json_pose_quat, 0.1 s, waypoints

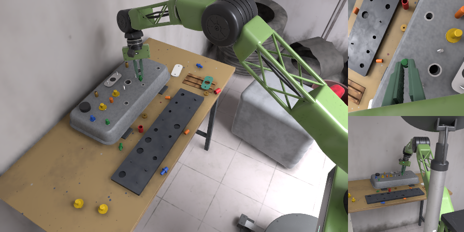R 1016 -116 132, -29 32 -90, 77 64 -2, 10. Camera 459 569 933, 31 -55 -77, -87 -49 0
{"arm": {"position": [1.016, -0.116, 0.132], "rotation": [0.204, -0.417, -0.882, -0.082], "gripper": 0.010}}

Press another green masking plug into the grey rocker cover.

{"arm": {"position": [1.014, -0.125, 0.113], "rotation": [0.265, -0.403, -0.868, -0.119], "gripper": 0.000}}
